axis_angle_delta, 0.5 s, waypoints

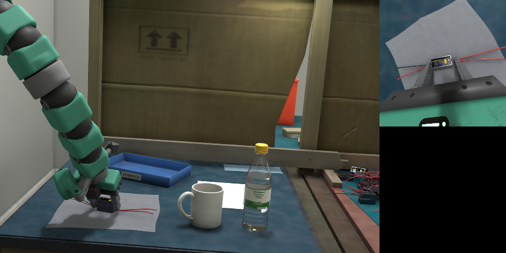R 526 -26 23, 11 55 -83, 98 -20 0, 54. Camera 782 -1292 512, -4 98 -21, 100 5 6

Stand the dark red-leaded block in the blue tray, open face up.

position: 0.0 0.0 0.0; rotation: 0.96 0.25 0.08 0.7; gripper: 3.3
